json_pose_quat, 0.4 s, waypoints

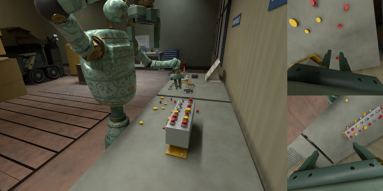R 382 -332 1383, 0 0 -100, 42 91 0, 110. L 404 352 1019, 21 -23 -95, 71 71 -1, 25. Base. Camera 588 -859 1395, -36 87 -34, 93 37 -4
{"right": {"position": [0.382, -0.332, 1.383], "rotation": [0.001, 0.216, 0.976, 0.001], "gripper": 0.110}, "left": {"position": [0.404, 0.352, 1.019], "rotation": [0.141, 0.376, 0.913, -0.066], "gripper": 0.025}, "base": [0.000, 0.000, 0.000]}

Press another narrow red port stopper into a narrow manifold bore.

{"left": {"position": [0.378, 0.383, 0.923], "rotation": [0.102, 0.380, 0.918, -0.048]}}
